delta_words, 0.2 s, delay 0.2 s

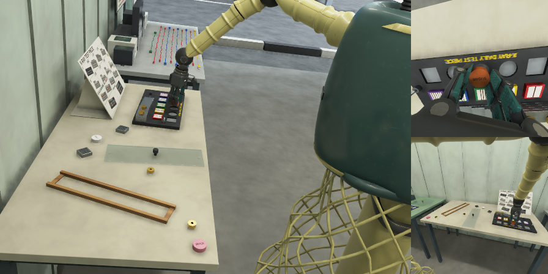R -49 772 1750, -9 100 4, -40 0 -92, 39. Base. Camera 835, 6 48 87, 99 -13 0

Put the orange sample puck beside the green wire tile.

R left 2 down 7 near 2 close 10 B500500500
